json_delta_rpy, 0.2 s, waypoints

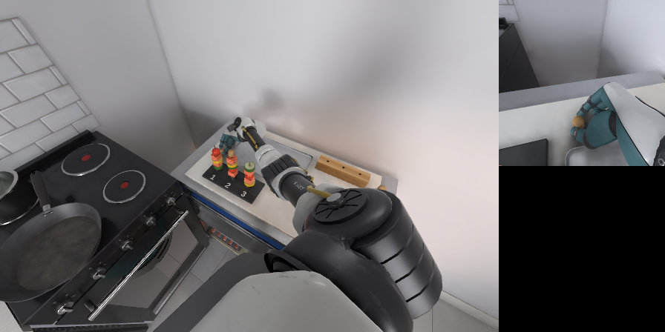R 612 -395 31, 14 55 -82, 97 -26 0, 9, tips 15 28 125, 16 60 126, 6 44 65, -10 41 57, -21 41 52. Base. Head -43 50. Camera 49 -57 688, 47 -43 -77, -68 -73 0

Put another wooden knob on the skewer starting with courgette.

{"arm": {"position": {"x": 0.1, "y": 0.1, "z": 12.6}, "grip": 0.00, "thumb": {"thumb_x": 0.9, "thumb_y": 10.2, "thumb_z": -2.6}, "index": {"index_x": 1.3, "index_y": -9.8, "index_z": -3.1}, "middle": {"middle_x": 0.0, "middle_y": 1.0, "middle_z": -2.0}, "ring": {"ring_x": -1.0, "ring_y": 1.0, "ring_z": -1.0}, "little": {"little_x": 0.1, "little_y": 0.7, "little_z": -1.0}}}
